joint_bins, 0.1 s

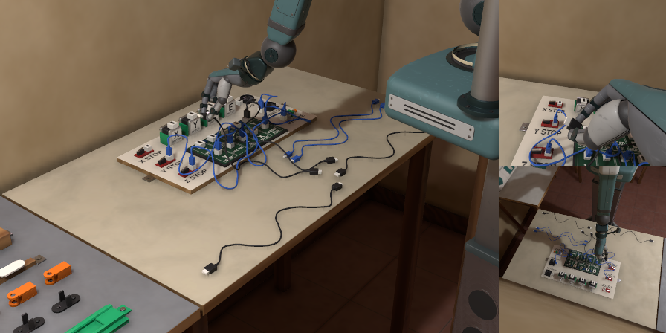R joints -23 53 111 -32 41, 592 258 147, 12 48 -87, 99 -16 5, 5, tips 15 31 125, 16 59 125, 7 44 66. Torso joints 836. Base. Camera -654 1175 867, 67 -56 -49, -64 -76 -1

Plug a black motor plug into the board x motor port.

134 131 121 129 136 0 128 129 128 128 127 128 128 128 128 128 128 128 128
